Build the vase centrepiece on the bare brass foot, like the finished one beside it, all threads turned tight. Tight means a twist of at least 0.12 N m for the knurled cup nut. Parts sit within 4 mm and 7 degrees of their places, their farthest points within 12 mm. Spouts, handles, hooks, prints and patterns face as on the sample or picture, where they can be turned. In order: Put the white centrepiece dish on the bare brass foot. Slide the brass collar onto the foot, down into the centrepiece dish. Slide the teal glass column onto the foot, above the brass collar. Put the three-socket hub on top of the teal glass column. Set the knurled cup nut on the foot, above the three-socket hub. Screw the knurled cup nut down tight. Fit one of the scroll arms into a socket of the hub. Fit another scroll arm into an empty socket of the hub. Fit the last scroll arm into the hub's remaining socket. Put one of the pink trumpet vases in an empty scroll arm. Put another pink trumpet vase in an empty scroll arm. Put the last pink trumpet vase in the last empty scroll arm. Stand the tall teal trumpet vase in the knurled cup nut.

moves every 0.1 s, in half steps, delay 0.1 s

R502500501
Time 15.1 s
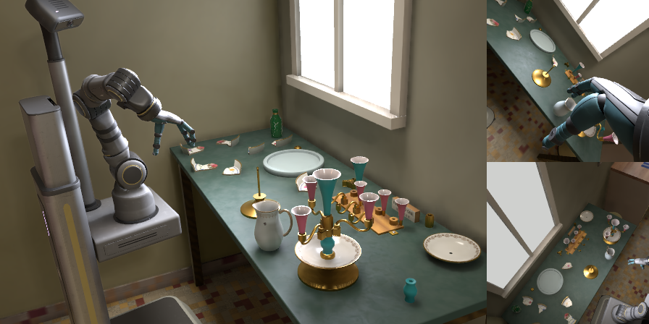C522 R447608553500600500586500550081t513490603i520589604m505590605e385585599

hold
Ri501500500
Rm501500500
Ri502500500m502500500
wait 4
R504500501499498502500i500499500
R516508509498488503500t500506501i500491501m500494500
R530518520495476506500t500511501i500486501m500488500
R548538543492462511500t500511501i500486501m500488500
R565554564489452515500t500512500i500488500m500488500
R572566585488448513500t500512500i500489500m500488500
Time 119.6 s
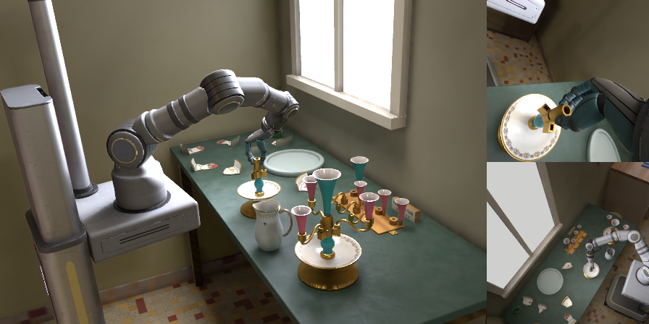C522 R501645609500600500419500558016t511523604i521551606m505551605e483570536

R500498500502630501500t504515496
R500500500500630500500
R500500500500630500500
R500500497500628500500
R500500497500610500500
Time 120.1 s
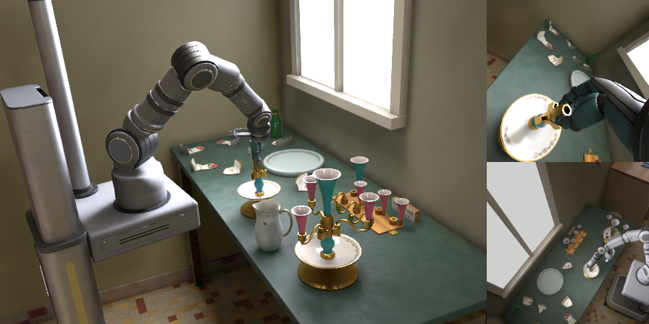C522 R501645609499600500512500599015t512523605i521551606m505551605e469552530

R500500497500588497500
R501498498500554497500
hold
R500498500500508500500
Rt504513497i498491497m500496499
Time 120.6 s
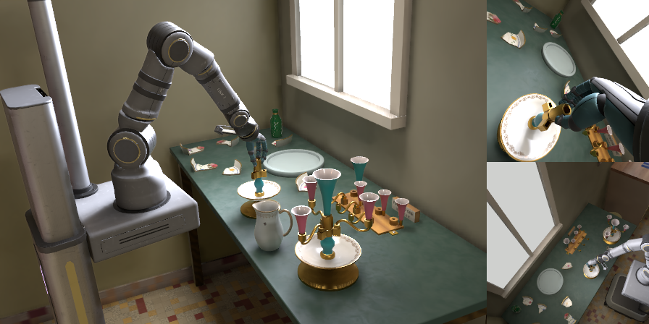C522 R502645608500600500559500581015t512523605i521552606m505551605e455541544

Rt504511497i498492497m500497499
hold
hold
R498500499500496500500t502506499i499496499m500498499
R498500499500488500500t499500500i501500500m500499500
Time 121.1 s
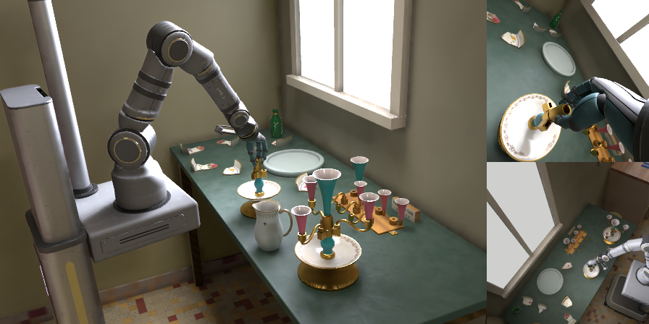C522 R501645608500600500559500581016t512523605i521552606m505551605e455541544

R498500499500468500500t500499500i500501500m500501500
R500500500500444500500t500498500i500501500m500502500
R499500502500412500500t500498500i499502500m500502500
R499498502500388500500t500497500i500502500m500503500
R500498500501374498500t501495500i500508500m500507500
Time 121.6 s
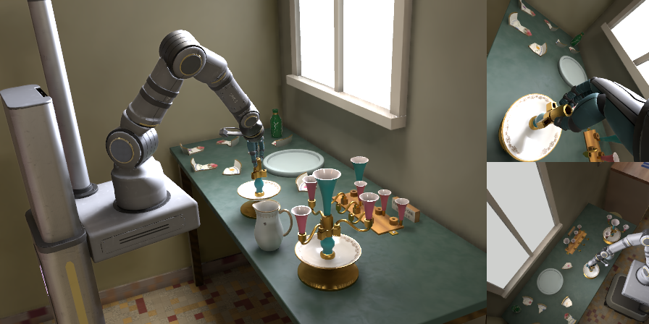C522 R501645609500600499524501597021t512521605i521554606m505554606e463546535

R504498498501368498500i500506500
R502500497500366500500t501498500i499504499m500504500
R500500497499366502500t500501500
R497500498499366502500
R497500498499366502500m501500500
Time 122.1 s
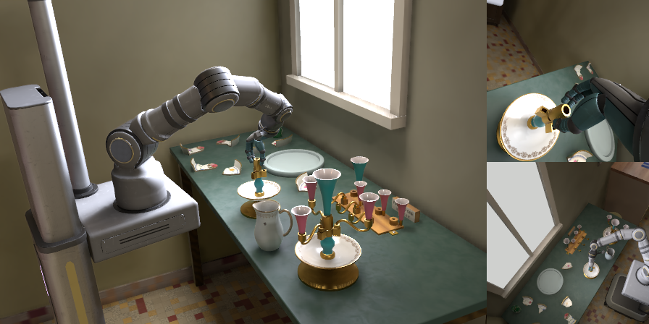C522 R501645609501600500432500573030t513517605i520560605m505560606e481567529

R500500497497366500500
R500500497497366500500
R498500499497366500500
R497498498497370500500
R498498499498386499500
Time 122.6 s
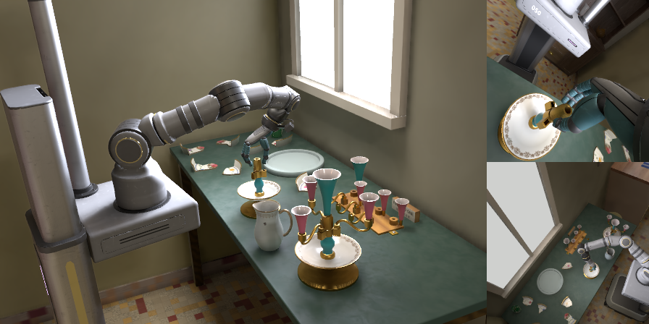C522 R501645608500600501402500481029t512518605i520560605m506560606e486579549

R498496499498410499500
R500496500498444499500
hold
hold
R498500499500498500500
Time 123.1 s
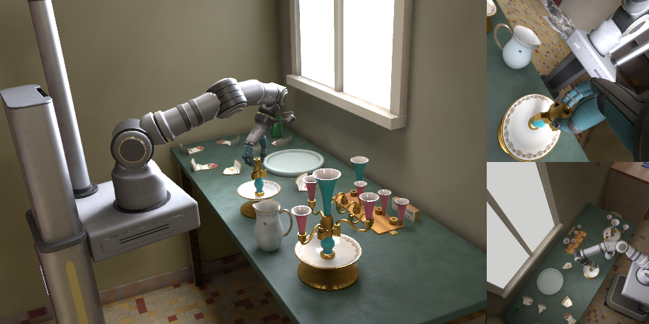C522 R501645608500600500424500436029t512518605i520560605m506560606e484580560

hold
hold
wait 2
R501498498500504500500t500506500i500495500m500494500
R503498500500508500500
R503500500500512500500t500506500i500495500m500494500
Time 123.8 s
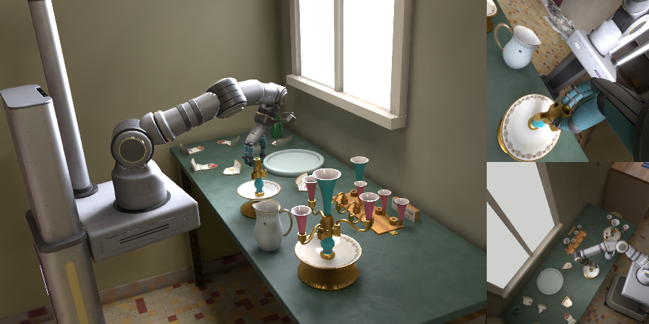C522 R501645608500600500423500436025t512521605i520558605m506558606e484580560

R500500500500512500500t500500499i500495500m500494500
R501500498500512500500i500495500m500494500
R501498498500516500500i500495500m500499499
R501500498500532500500t501505499i500499499m499498498
R502500501500556500500t501511498i499498499m499496498
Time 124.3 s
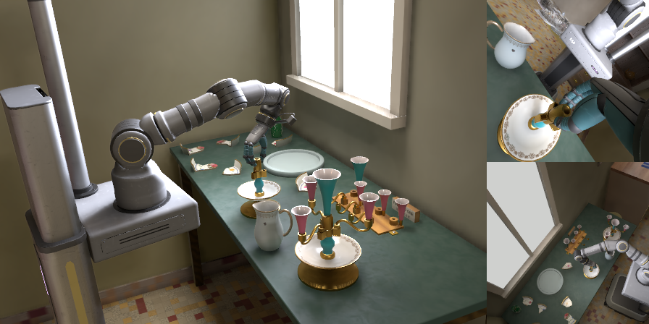C522 R501645608500600500417500444019t512521604i520552606m506553606e484580559

R502500501500586500500t502514497i499496498m499493497
R502498501502612501500t501511498i499496499m500494498e511486424
R500498500502626501500t501509498m500495498
R500498500502632501500t501510497i499495498m500495498
R500498500500634500500t501512497i499494498m500494498
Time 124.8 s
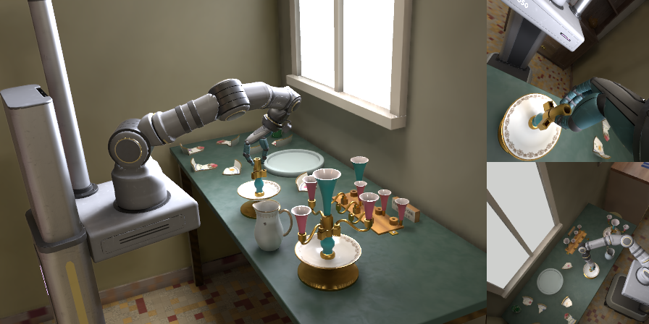C522 R501645608500600500400500503017t512524604i520553605m505552605e486578547

R500498500500634500500t501513496
R502498501502634501500i499494498
R502498501502634501500m500494497
R502498501502634501500
R502500501501634498500
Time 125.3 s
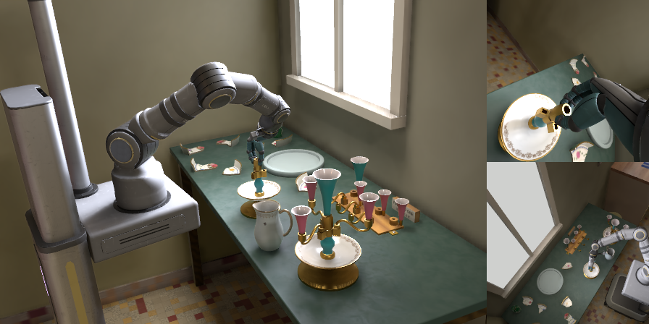C522 R501645609500600499458501591016t512523604i520553605m506552605e479564529

R500500500501634498500
R500500500500630500500
R501500498500612500500
R503498500501590498500
R503496500501556498500
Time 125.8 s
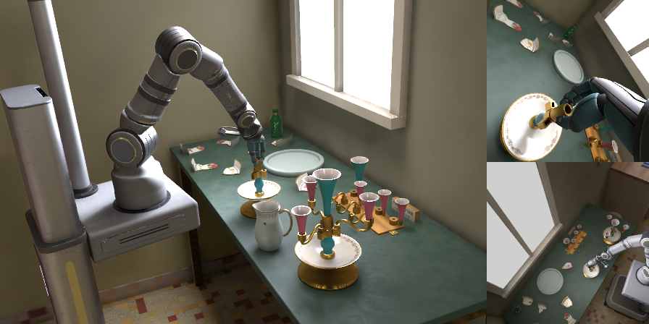C522 R501646608499600499549501587016t511524604i520553605m506553605e461544538

hold
hold
hold
hold
hold
R502498501t503512497m499493498
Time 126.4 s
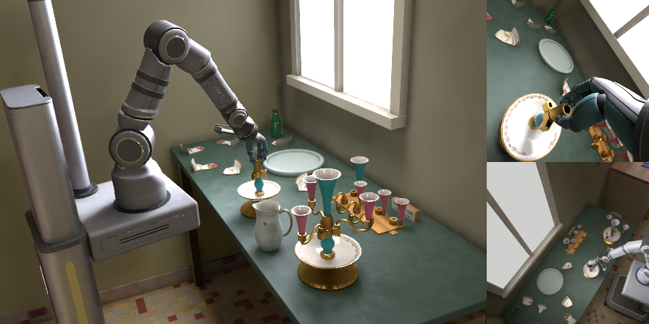C522 R501645608499600500564500577016t511524604i520553605m506553605e453540547

R502498501500498500500t502506499i499497499m500496499
R502498501500494500500t499500500i500501500m501500500
R500500500500480500500t499500500m500502500
R500500500500458500500t500499500i500502500m500502500
R499502502500428500500t500499500i500502500m500503500
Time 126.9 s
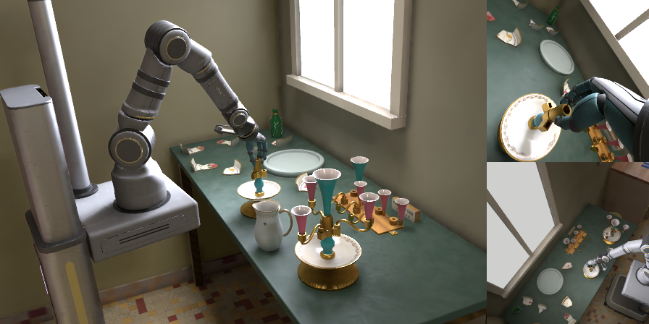C522 R502645608500600500562500578018t512522604i520554605m506553605e454541545

R500498503500398500500t500498500i500503500m500503500
R502496501501380498500t500497499i500503500m500503499
R506496499501370498500t500497499e590604434
R504498498503368500500m500501500
R501500498500366500500t500499500i500501500m500502500
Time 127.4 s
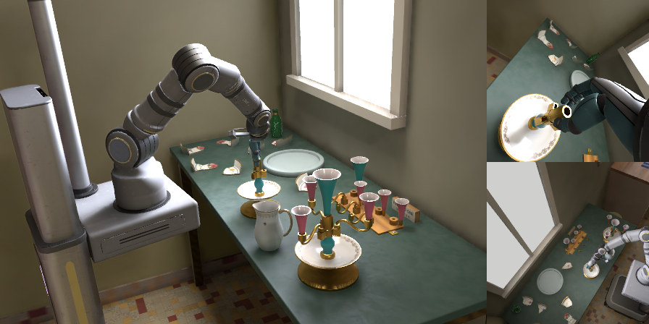C522 R501645609501600499493501600026t512519604i520558605m506557605e472555527

R498500499499366502500t501501500i500501500
R498500499499366502500t501501501
R497500498499366502500i500501501m500501501
R497500498497366500500
R497500498497366500500i500501500
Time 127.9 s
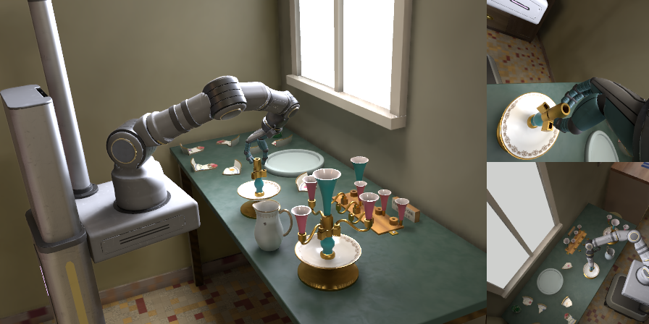C522 R501645609501600501412500547028t512519604i520559605m506559605e485574536

R498500499497366500500
R498498499497378500500
R498498499497396500500
R498498499497426498500
R500498500498460499500
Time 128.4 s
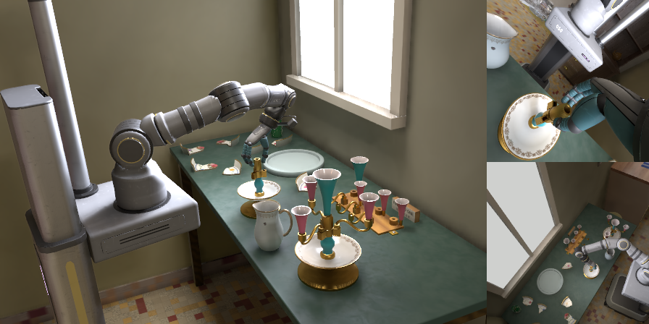C522 R501645608500600501407500463028t512519604i520560605m506560606e485581556

R500498500
hold
hold
R500498500500504500500t500503500i500498500m500496499
R500498497500508500500t500505500i500496500m500494499
R500500497500510500500t500505500i500496500
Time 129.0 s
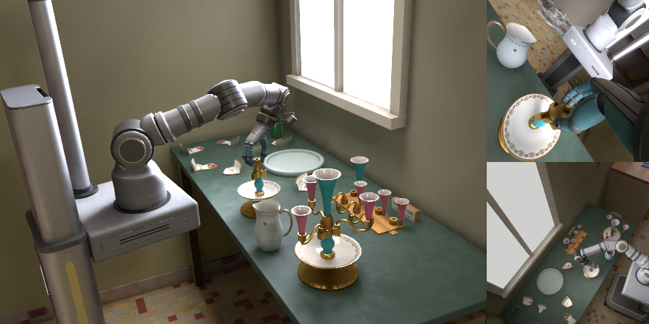C522 R501645608500600500419500442027t512519604i520560605m506559606e485581559

R500500497500512500500t500505500i500496500m500495500
R498500499500512500500t501500500i500496500m500496500
R498500499500514500500i500496500m500496500
R498500499500530500500i500496500m500501500
R500500500500554500500i500495500
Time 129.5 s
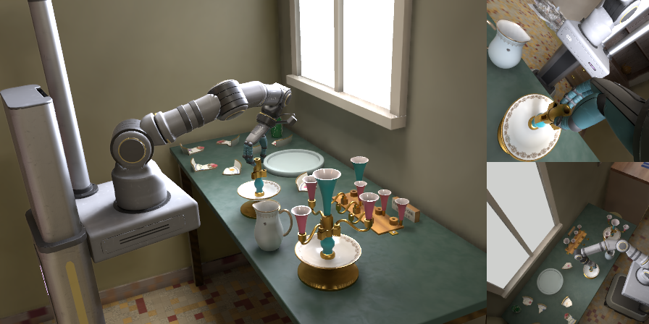C522 R501645608500600500414500449020t512521605i520553605m506553605e485581558

R500500500500584500500t500503500i499500500m499499500e510494443
R500500500503608500500t501508498i499498499m499496499
R502498501503624500500t501510498i499498499m499495499
R502498501502628501500t501508498
R502498501502630501500t500508498i500497499
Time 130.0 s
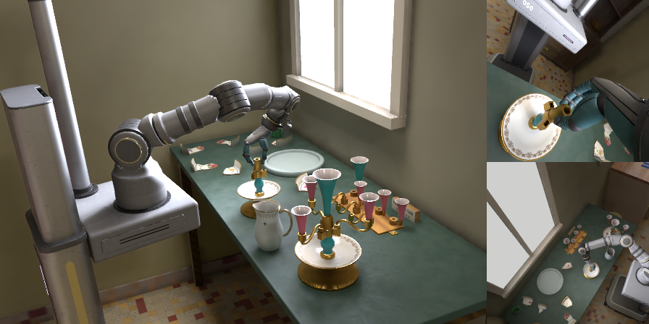C522 R501645608501600500400501509017t513522605i520552605m505552605e486578545

R502498501502630501500t500509498i500496499m500496498
R502498501502630501500t500510498m500495498
R502498501502630501500t500512497i499495499
R502498501502630501500t501513496i499495498m500494497
R503498500501630498500t501514496
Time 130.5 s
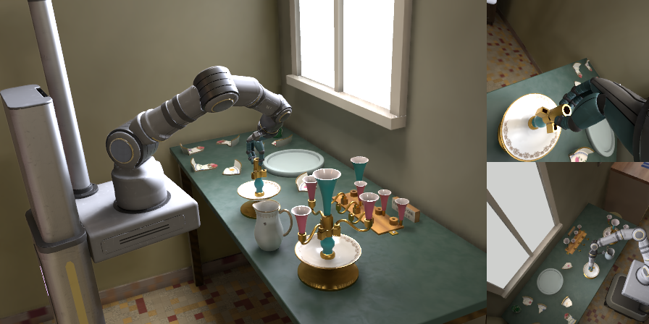C522 R501645609500600499451501587017t512522605i520551605m505552605e479564528

R500500500501630498500t502514496i499495498
R501500498501626498500
R501500498501610498500
R503498500501586498500
R503496500501554498500
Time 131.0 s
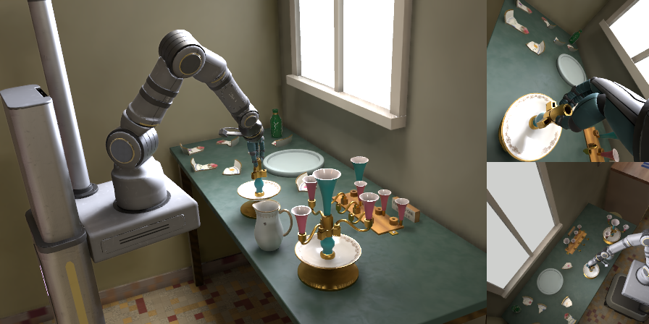C522 R501646608500600499543501590016t511524604i520551605m505553605e460544538

hold
hold
hold
hold
hold
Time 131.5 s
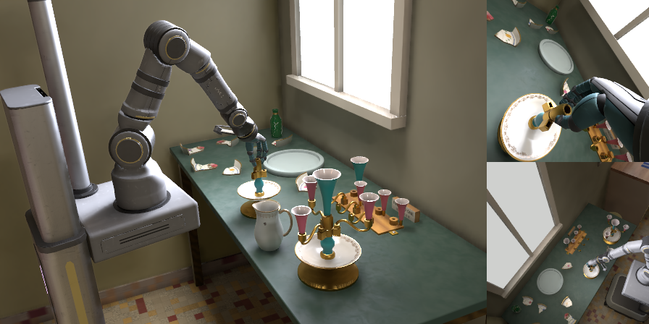C522 R501646608500600500563500578016t512524604i520552605m505553605e453540546

hold
R502498501500496500500t501506499i499497499m500496499
R500498500500488500500t500501500i500500501m500499500
R500500500500468500500t500499500i500501500m500501500
R500500500499446502500t500499500i500502500m500502500
R499500502500414503500t500498499i500502499m500503499
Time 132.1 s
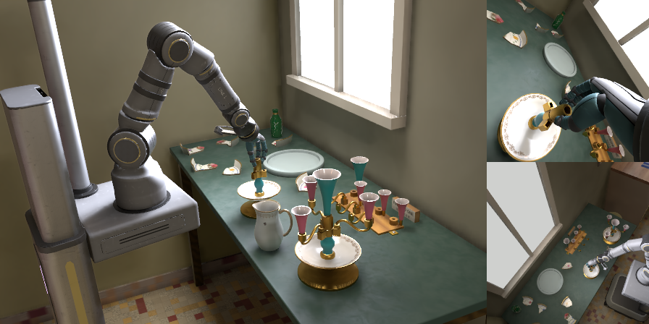C522 R501646608500600499554500584019t512522605i520553605m505554605e455541544

R502496501502390501500t500497500i500503500m500503500
R504494501503376500500t500496500i500504500m500504500
R506496499503370500500t500497500
R501500498502370501500t500499500i500503500m500503500e578604495
R500502497500370503500i500502500
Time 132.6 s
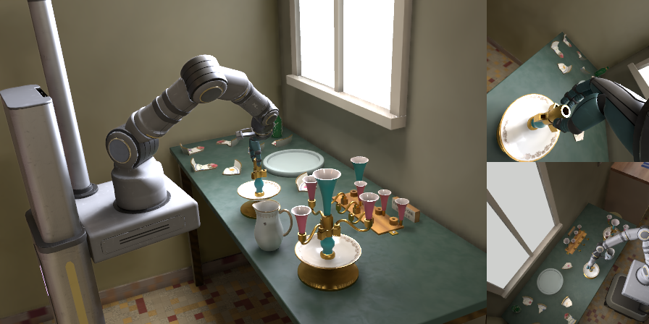C522 R501645609501600500473500596027t512518604i520557605m505558605e474559525

R498502496499368502500i500502500
R498500496500368500500
R498500499500368500500
R498500499500368500500
R498500499497368500500
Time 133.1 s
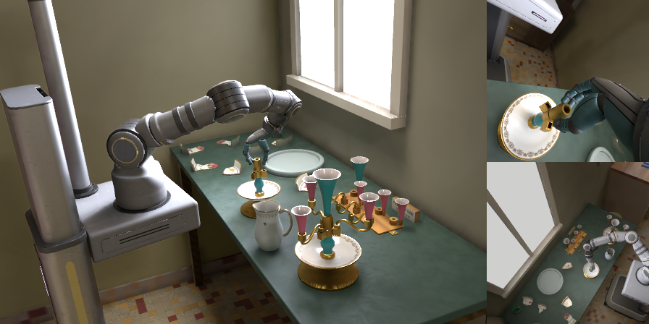C522 R501645608500600501405500530029t512518604i520559605m505560605e486576537

R498498499498372499500
R498496499498388499500
R498496499498412499500
R498498499498446499500
R500498500498474499500
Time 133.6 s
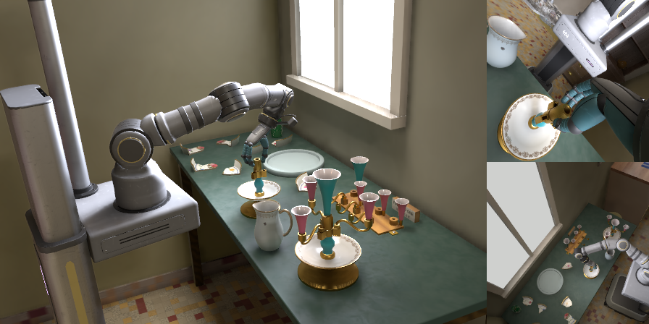C522 R501645608500600501414500450029t512518604i520560605m505560605e486582556

hold
hold
hold
R498500499500504500500t501505500i500496500m500495500
R498500499500508500500
R498500499500510500500t500505500i500496500m500495500
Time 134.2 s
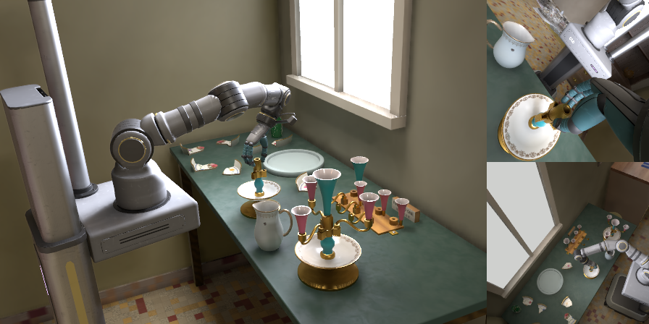C522 R501645608500600500417500444028t512519604i520559605m505559605e485582558

R498498499500512500500t500504500i500495500m500495500
R498498499500512500500t500499500m500495500
R500498497500516500500i500495500m500495500
R500500497500532500500i500495500m500495500e507504480
R501500498500554500500t500504500i499499500m500499500
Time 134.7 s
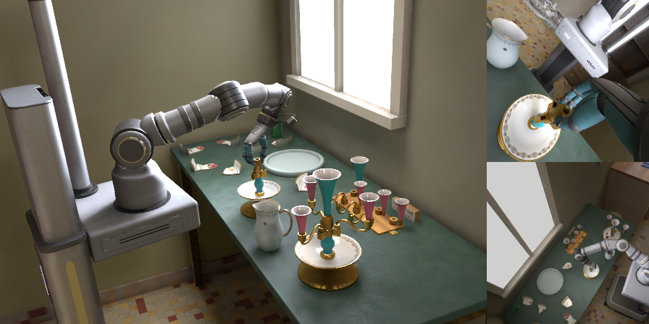C522 R501645608500600500412500452019t512521605i520553605m505551605e485581557

R500500500500584500500t501510498i499498499m500498498
R502500501500608500500t502515496i499497498m500496497
R500500500500624500500t502515496i499495498m500494497
R500498500500630500500t502515496i499494498m500493498
R500498500502630501500e479454396
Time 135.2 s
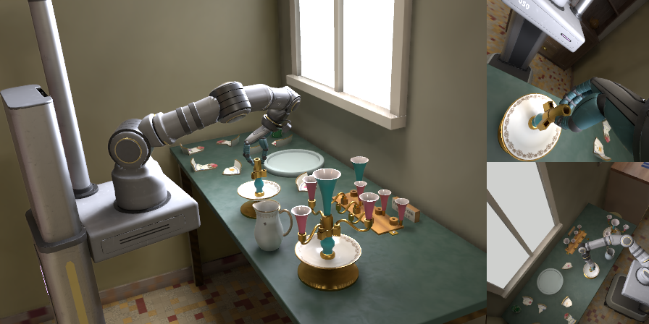C522 R501645608501600499401501512016t512523604i520552605m505551605e487579545

R500498500502630501500
R501498498502630501500
R501498498502632501500
R500498500500632500500
R498500499501632498500
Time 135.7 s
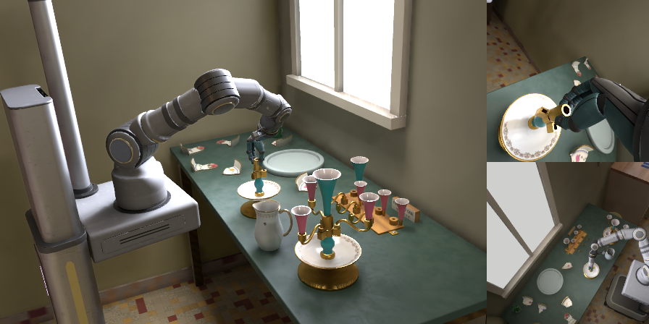C522 R501645609500600499454501589016t512523604i520551605m506550605e479566526

R498500499500630500500
R498502499500626500500
R500500497500608500500
R500498497501588498500t505514496m499493496
R500496497502556497500
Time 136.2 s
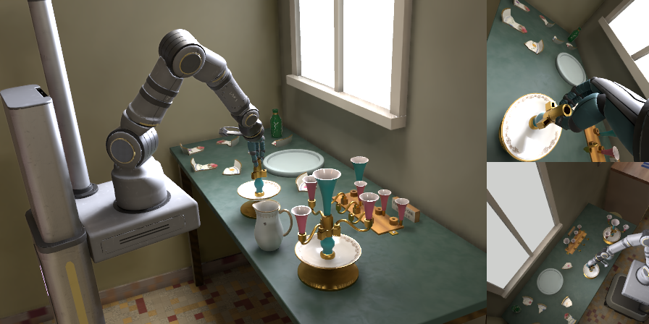C522 R501646609499600499538502593016t511523604i520551605m506551606e460544538

hold
hold
hold
R499498502
hold
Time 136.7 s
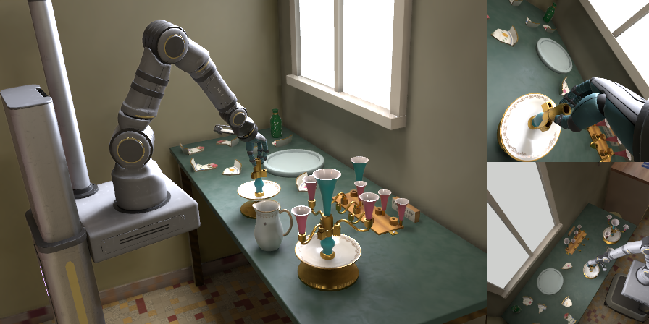C522 R502645608500600500565500576016t513523604i520552605m505551605e452540548

hold
R499498502500496500500t501511497m500494498
R497498500499490502500t501505499i500497499m500498499
R497500500499470502500t500499500i500501500m500501500
R496502502499446502500
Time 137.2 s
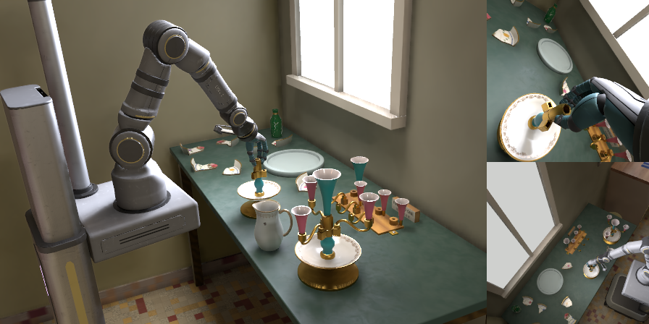C522 R501645608500600500564500577016t513523604i520552605m505551605e453540547

R496500502500414500500t500498500i500502500m500501500
R498498503500388500500t501498500i500502500m500502500e602588384
R502494501503374500500t501495500i500505500m500504500
R503494500503370500500t500496500i500505500m500507500
R504498498502370501500t499497500
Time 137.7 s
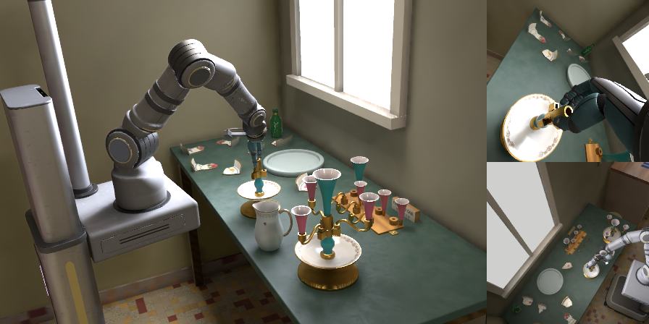C522 R500646609500600498515502599022t513521604i520555605m505554605e470553528

R501500498502370501500t499500500m501503500
R498502499500368503500
R497502498499368502500
R497500498499368502500t500501500
R498500499499370502500
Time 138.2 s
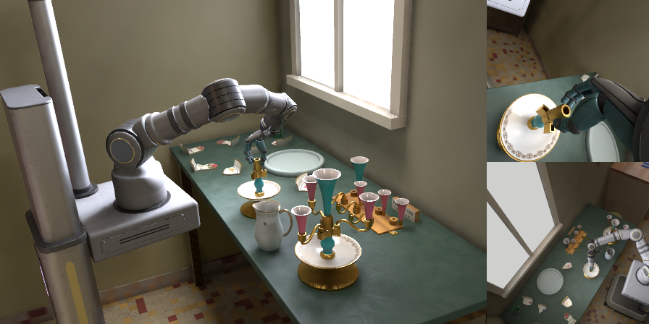C522 R501645609500600500420500560029t513518604i520560605m506560605e485575532

R498498499497370500500
R498498499497372500500
R498498499498388499500
R500498497498410499500
R500498497498444499500
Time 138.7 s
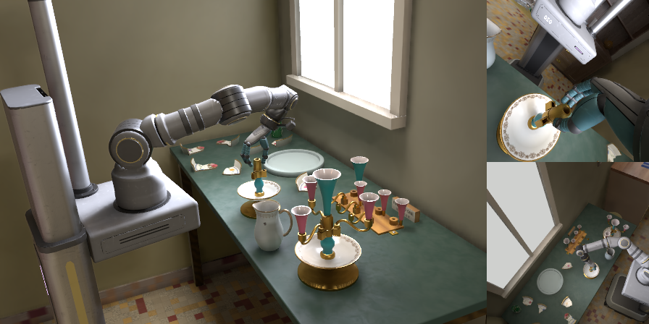C522 R501646608500600500405500470029t513518604i520560605m506560605e487583553

hold
R500498500
hold
hold
R501498498500504500500t500505500i500495500m500495500
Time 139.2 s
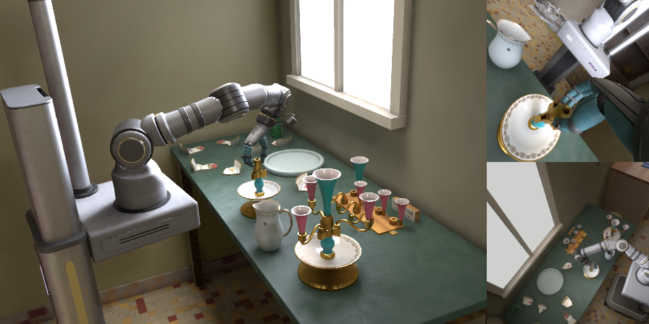C522 R501645608500600499415500447029t513518604i520560605m506560605e486583557

R501498498502508501500
R501500498502510501500i500495500m500495500
R501500498502512501500t500499500i500495500m500495500
R501500498500512500500i500495500m500495500
R501498498500514500500i500495500m500495500
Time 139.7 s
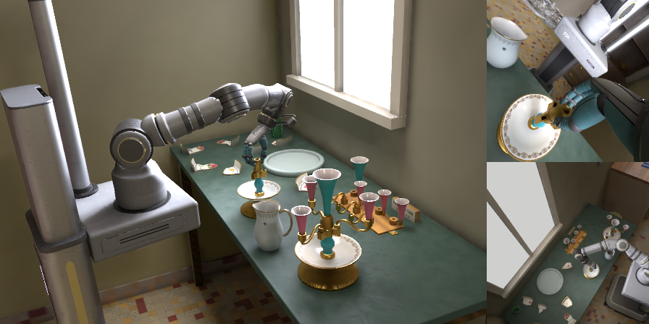C522 R501645608500600500412500452021t512521605i520554605m506554605e486583557

R500498500500530500500i500499500
R500500500500552500500t501506499i499497499m499498499
R502500501500582500500t501512498i499495498m499496498e508494441
R502500501500606500500t502515496i498493497m499494496
R502498501500620500500m500494497
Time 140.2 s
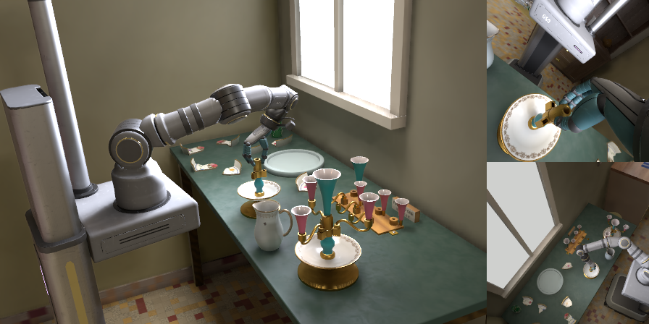C522 R501646608500600500401500487017t512522604i520551605m505551605e487582551

R500498500500624500500t501514496i498492497m500493497
R500498500502626501500t501513497
R500498500502626501500i499491498e468444405
R501498498502626501500
R501498498500626500500
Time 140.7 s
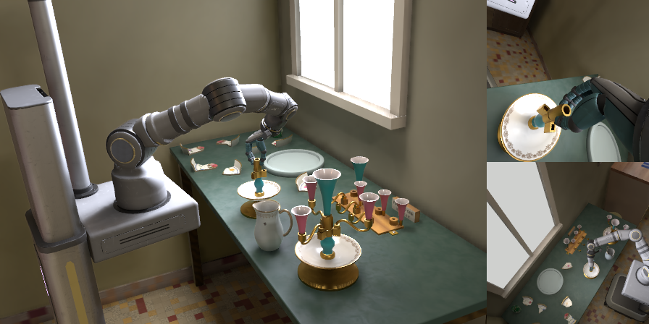C522 R501646609500600500430500572016t512522604i520551605m505550605e484573531

R501500498500626500500
R500500500501626498500
R498500499501626498500
R498502499500624500500
R500500497500608500500t503515496i499493497m500494498
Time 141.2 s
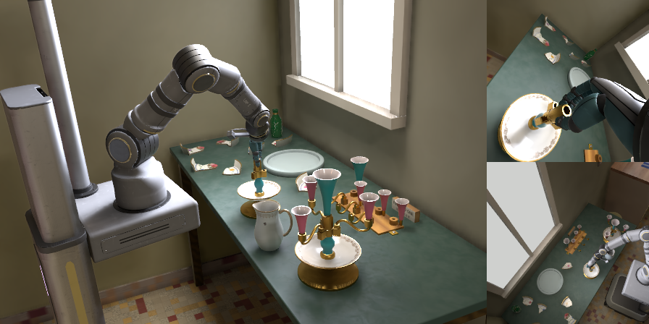C522 R501646609500600499518501598016t510522604i520550606m505550605e470553527

R500498497501586498500
R501496498501552498500
Rt505514496
hold
hold
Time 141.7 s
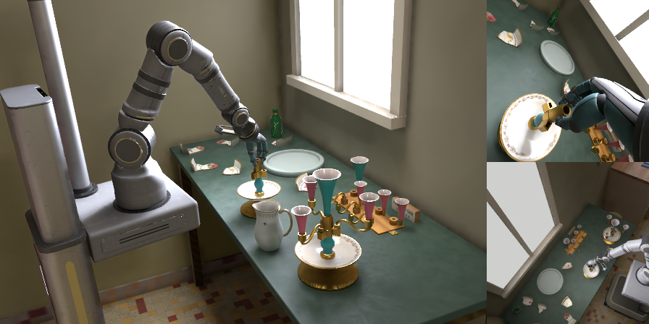C522 R502646608499600500562500579016t510522604i521550605m506551605e454541545

Rt504513497i498493498
Rt503510497i498495498m499495498
R497498500500496500500t501503499i499498499m500498499
R497500500500490500500t499500500i501500500m500501500
R497500500500472500500t500499500i501501500m500502500
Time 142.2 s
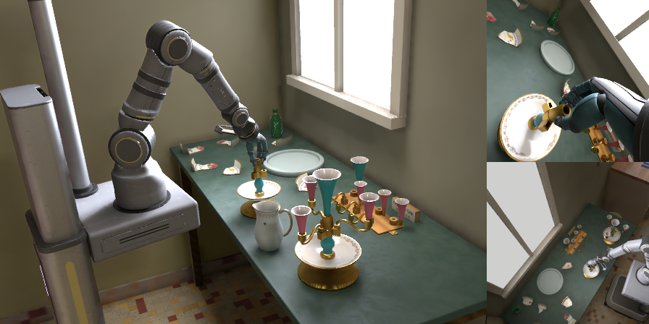C522 R502646608500600500561500579017t512522604i520551605m506551605e454541546

R497500500498450499500t500498500i500502500m500502500
R497500500500422500500t500498500i500502500m500502500
R500498500500402500500t501495500i500507500m500507500
R503496500503388500500t501497500i500507500m500508499e589606404
R503496500503384500500t501499500i499505500
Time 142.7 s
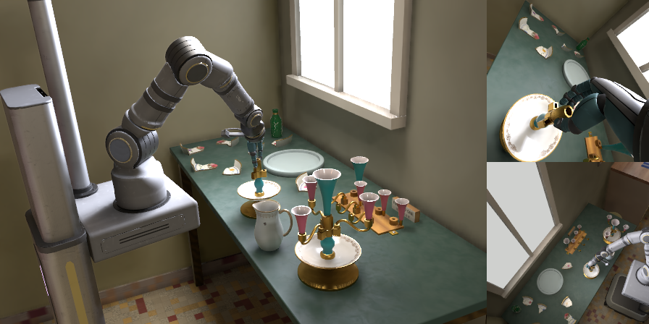C522 R501646609500600499516501599026t511518604i521556605m506557606e467549531

R500498500502382501500t501501500m500502500
R498500499500382500500
R498500499500382500500m500499500
R497500498499382502500
R497500498499382502500
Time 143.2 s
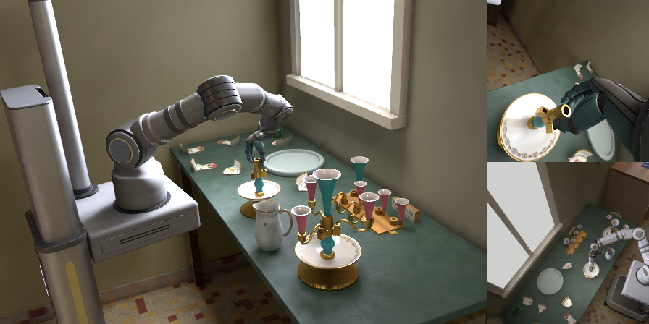C522 R501645609501600500441500580029t512518604i520560605m506561605e482571526

R498500496497382500500
R500500497497382500500
R498500499497384500500
R498500499497398500500
R498498499498420499500
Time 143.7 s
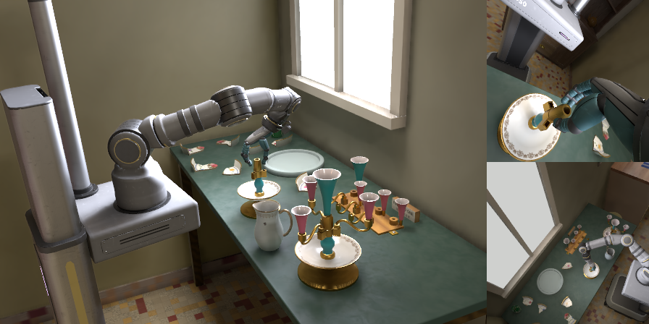C522 R501646608500600500400500497029t512518604i520560605m506560605e487581545

R500498497498450499500
hold
hold
R500498500
hold
